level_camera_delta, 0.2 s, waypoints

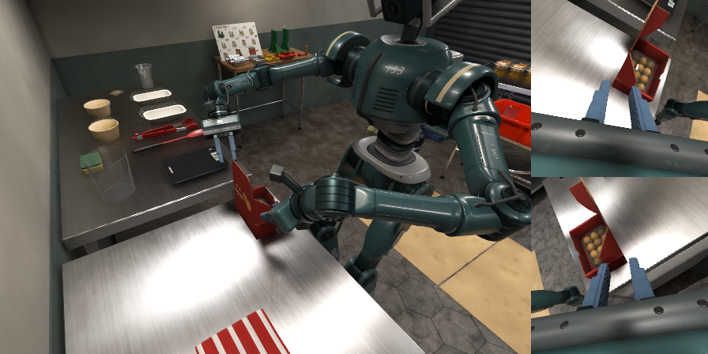R -112 462 707, 21 68 -71, -98 10 -19, 27. L 13 458 475, -48 68 55, 70 -8 71, 27. Base. Camera 606, 0 60 80, 100 0 0

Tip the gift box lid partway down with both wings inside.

R482507500486471498498 L490507485509529510500
